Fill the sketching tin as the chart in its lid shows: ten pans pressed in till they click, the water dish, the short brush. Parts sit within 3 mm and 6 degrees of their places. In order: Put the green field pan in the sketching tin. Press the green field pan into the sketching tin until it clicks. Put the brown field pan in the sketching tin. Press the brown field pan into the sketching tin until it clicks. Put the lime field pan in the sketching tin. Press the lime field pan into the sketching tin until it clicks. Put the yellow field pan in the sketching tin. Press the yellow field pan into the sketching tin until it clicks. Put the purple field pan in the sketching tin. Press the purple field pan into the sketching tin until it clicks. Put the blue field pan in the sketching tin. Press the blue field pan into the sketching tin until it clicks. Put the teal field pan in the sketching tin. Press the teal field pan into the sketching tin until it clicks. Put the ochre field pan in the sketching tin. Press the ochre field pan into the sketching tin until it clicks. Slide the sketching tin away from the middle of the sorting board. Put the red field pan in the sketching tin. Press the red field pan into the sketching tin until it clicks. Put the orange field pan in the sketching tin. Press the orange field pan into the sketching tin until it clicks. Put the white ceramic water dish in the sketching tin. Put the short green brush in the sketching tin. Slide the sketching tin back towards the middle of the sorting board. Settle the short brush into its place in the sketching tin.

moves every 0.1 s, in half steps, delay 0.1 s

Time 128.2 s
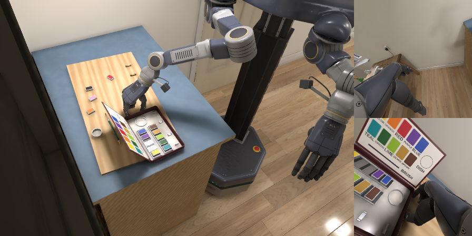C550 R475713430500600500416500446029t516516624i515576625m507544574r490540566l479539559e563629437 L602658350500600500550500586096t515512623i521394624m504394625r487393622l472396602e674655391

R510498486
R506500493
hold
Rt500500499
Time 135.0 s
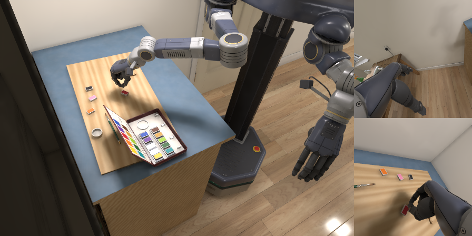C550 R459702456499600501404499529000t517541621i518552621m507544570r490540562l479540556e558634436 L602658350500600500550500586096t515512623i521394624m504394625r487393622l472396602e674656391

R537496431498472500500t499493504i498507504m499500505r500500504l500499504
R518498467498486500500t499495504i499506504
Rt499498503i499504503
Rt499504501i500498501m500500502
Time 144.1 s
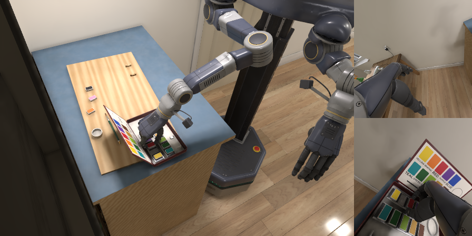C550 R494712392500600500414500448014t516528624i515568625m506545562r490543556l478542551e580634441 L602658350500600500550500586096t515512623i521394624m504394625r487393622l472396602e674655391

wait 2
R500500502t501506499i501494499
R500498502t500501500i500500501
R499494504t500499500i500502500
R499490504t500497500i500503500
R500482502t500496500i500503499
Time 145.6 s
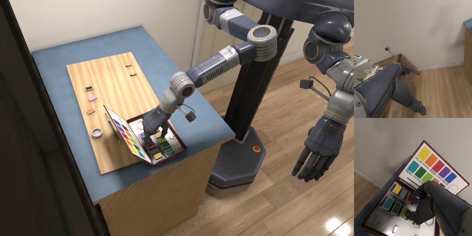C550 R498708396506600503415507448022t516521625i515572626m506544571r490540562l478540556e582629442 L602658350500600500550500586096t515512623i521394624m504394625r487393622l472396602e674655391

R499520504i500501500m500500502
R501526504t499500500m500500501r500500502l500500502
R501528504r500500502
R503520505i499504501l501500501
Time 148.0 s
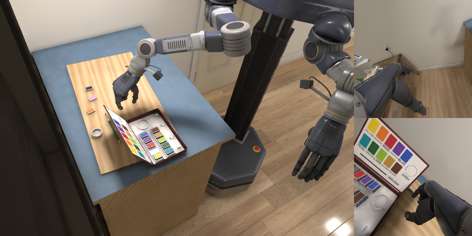C550 R465699430503600501422503438026t515518625i515575626m506544574r490540566l479539560e555624438 L602658350500600500550500586096t515512623i521394624m504394625r487393622l472396602e674655391

R394514504497492503500
R398516505497492503500
R410520506498494501500
R424522507e424528525
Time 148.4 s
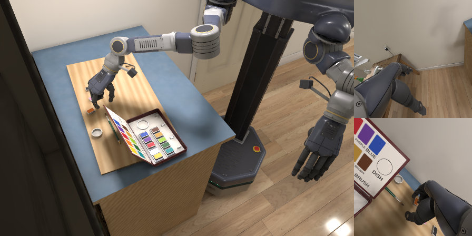C550 R442702431501600501426501433026t515518625i515575626m506544574r490540566l479539560e532630440 L602658350500600500550500586096t515512623i521394624m504394625r487393622l472396602e674656391

R449522507e448518521
R472518504500500502500
R487514501
R496510501
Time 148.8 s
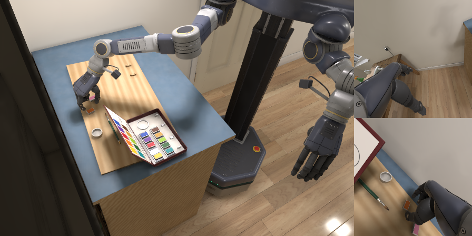C550 R430707432501600500427501432026t515518625i515575626m506544574r490540566l479539560e520635444 L602658351500600500550500586096t515512623i521394624m504394625r487393622l472396602e674655391

hold
hold
hold
hold
hold
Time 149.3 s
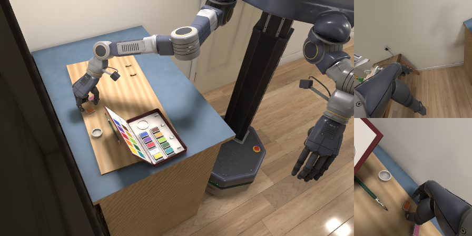C550 R429709432500600500427500432026t515518625i515575626m506544574r490540566l479539560e519636444 L602658350500600500550500586096t515512623i521394624m504394625r487393622l472396602e674655391

R502498500
hold
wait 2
R502508500
R502516499
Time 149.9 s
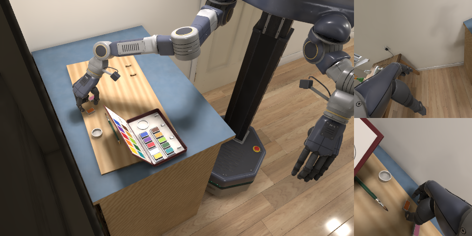C550 R429708432500600500427500432026t515518625i515575626m506544574r490540566l479539560e519636444 L602658350500600500550500586096t515512623i521394624m504394625r487393622l472396602e674655391

R502522500
R501520502
R501516502
R502512500
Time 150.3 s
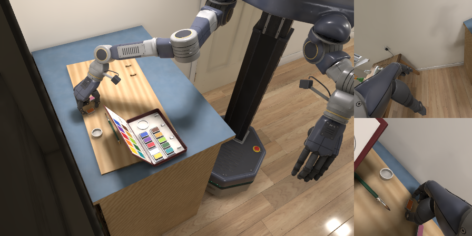C550 R429713432500600500427500432026t515518625i515575626m506544574r490540566l479539560e519639444 L602658350500600500550500586096t515512623i521394624m504394625r487393622l472396602e674655391

hold
hold
hold
R500502502500498500500t500505500i500495500
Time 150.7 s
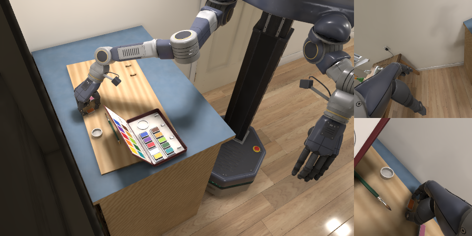C550 R430714431500600500427500432026t515518625i515575625m506544574r490540566l479539560e519640444 L602658351500600500550500586096t515512623i521394624m504394625r487393622l472396602e674655391

Rt500506500
R501502502i500494500
Rt501506500i501493500
hold
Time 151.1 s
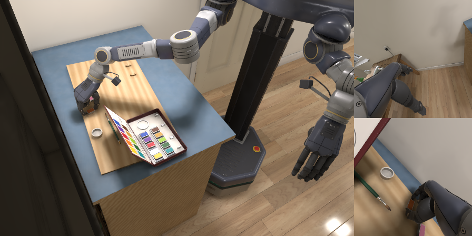C550 R429714431500600500427500431020t515523625i514573626m506543574r490540566l479539560e519640444 L602658350500600500550500586096t515512623i521394624m504394625r487393622l472396602e674655391

Rt500505500i500492500
Rt500505500i501492500
Rt500505500i501491499
Rt500503499i501492498
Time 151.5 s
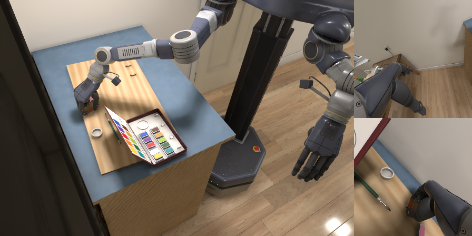C550 R429714431499600500427499431014t515527625i514570627m506543574r490540566l479539560e519640444 L602658350500600500550500586096t515512623i521394624m504394625r487393622l472396602e674655391

Rt501508498i502488497m500500498r500500498l500501498
Rt501513496i502484495m500500497r500500497l501500497
Rt501514496m500500497l501500497
R503500503t501514496i502484496m500500497r500500497l501500497
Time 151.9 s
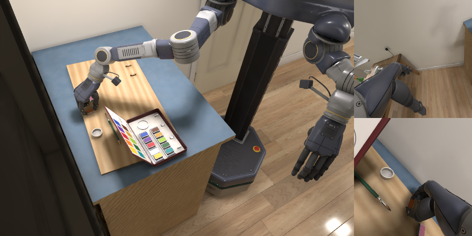C550 R429714431500600500427500431013t515528625i515567626m507544571r490540563l479539557e519640444 L602658350500600500550500586096t515512623i521394624m504394625r487393622l472396602e674655391

R503486503m500500497r500500497
R510468502m500500497l500500498e509480496
R535454500500502500500m500500497r500500497l500500498e534464485
R564452501e561458477
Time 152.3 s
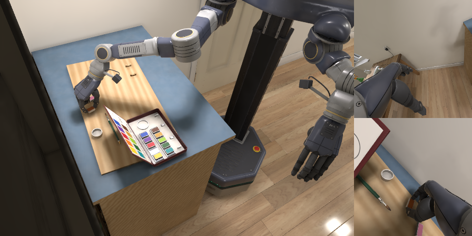C550 R431710431500600500427500431013t515528624i515567626m507544568r490540561l479539555e520637444 L602658350500600500550500586096t515512623i521394624m504394625r487393622l472396602e674655391

R587460498500504500500i502485496m500500497r500501497l500501498
R599472497500506500500
R604480494500508500500m500500497l500501498e605472482
R605486492500508498500m500501498r499501498e607470490
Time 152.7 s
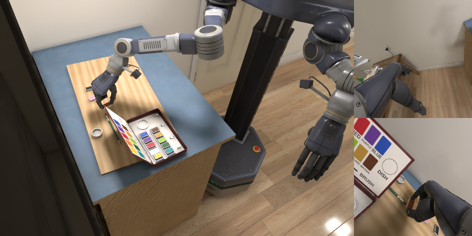C550 R450702430499600500425499434013t515528624i515567626m507544565r491541558l479540553e538629439 L602658350500600500550500586096t515512623i521394624m504394625r487393622l472396602e674656391

R602486479500508498500e607478499
R595484465500510498500e605484506
R583490444500510498500m500501499r500502499l500501499e594488512
R571498426500508500500e577498514
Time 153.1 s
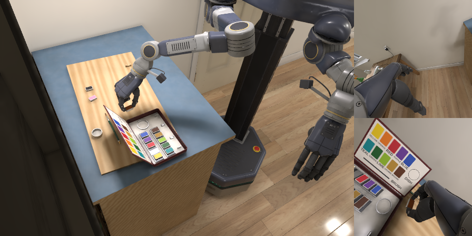C550 R472699424500600500420500440014t515528624i515567626m507545563r490542556l478541551e561624438 L602658350500600500550500586096t515512623i521394624m504394625r487393622l472396602e674655391

R561504416500508500500e563510513
R555508414500508498500e549520510
R553512414500508500500e543532508
R553518416500506500500e534546504
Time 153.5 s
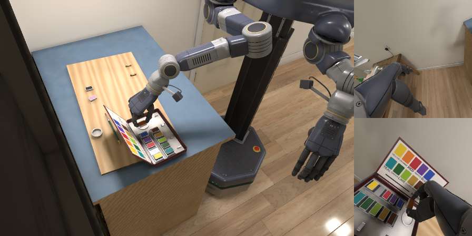C550 R486700405500600500417500445014t515528624i515567626m507545562r490543556l478541551e576625441 L602658350500600500550500586096t515512623i521394624m504394625r487393622l472396602e674656391

R546520425498504500500e522546501
R537522437e514538501
R527520457
R516516475
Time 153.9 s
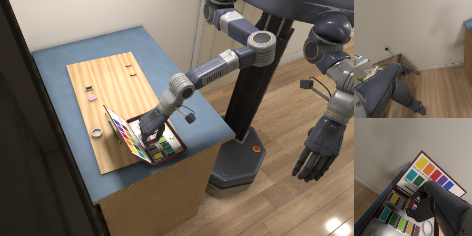C550 R495705389500600500416500446014t515528624i515567626m507545562r490543556l478541551e582634442 L602658350500600500550500586096t515512623i521394624m504394625r487393622l472396602e674655391

R507512489
R503510497
hold
hold
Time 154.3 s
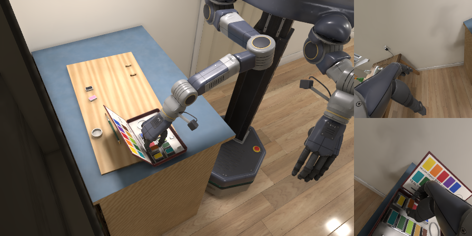C550 R497708386500600500415500447014t515528624i515567626m507545562r490543556l478541551e583638442 L602658350500600500550500586096t515512623i521394624m504394625r487393622l472396602e674655391

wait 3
R497498503
hold
hold
R499500504
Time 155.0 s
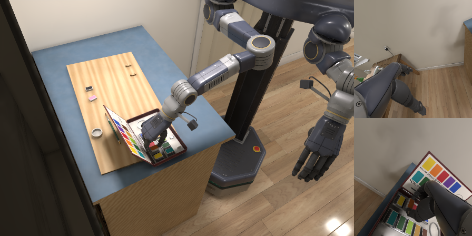C550 R497708386500600499415500447014t515528624i515567626m507545562r490543556l478541551e582638442 L602658350500600500550500586096t515512623i521394624m504394625r487393622l472396602e674655391

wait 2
R500504502
R501510502
R501514502
R500514502
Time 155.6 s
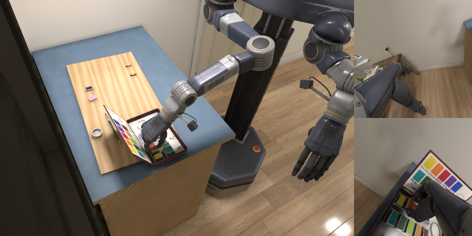C550 R497709386500600499415500447014t515528624i515567626m507545562r490543556l478541551e582639442 L602658350500600500550500586096t515512623i521394624m504394625r487393622l472396602e674655391

R499512504
R499508504
R500504502
hold
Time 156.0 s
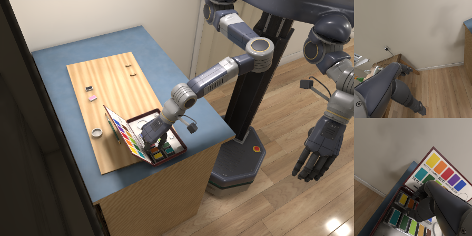C550 R497712386500600499415500447014t515527624i515567626m507545562r490543556l478541551e582640442 L602658350500600500550500586096t515512623i521394624m504394625r487393622l472396602e674655391

hold
Rt502511497i502489497
R499498504t501504499i501496499
R499494504t500499500i500501500
R500490502t500498500i500502500
R500482502t500497500i500503500e498490500
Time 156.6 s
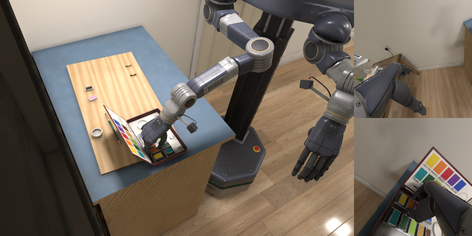C550 R497711386500600500415500447015t516526624i515568626m507545562r490543556l478541551e582640442 L602658350500600500550500586096t515512623i521394624m504394625r487393622l472396602e674655391

R501476504t500496500i500504500e498480500
R508482510503500497500t500495500i500504500m500499505r500498504l500499504e500486500
R517490516506500493500t499497500m500498507l500499503e507492504
R520498519506500493500m500499508r500498507l501498506e507492504
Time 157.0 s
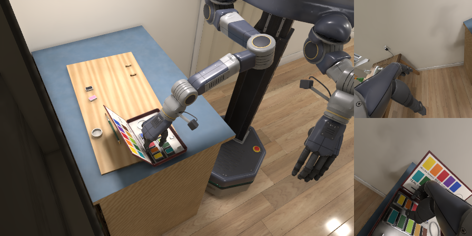C550 R498707387501600500415501447022t515522625i515572626m507545563r490543556l478541551e583637442 L602658350500600500550500586096t515512623i521394624m504394625r487393622l472396602e674655391

R518502519504500493500m500499507r500500504l500500503
R509506512i500499500r500500504l500500503
R503510507r500500502l500500502
R499516504m499500501r500500502
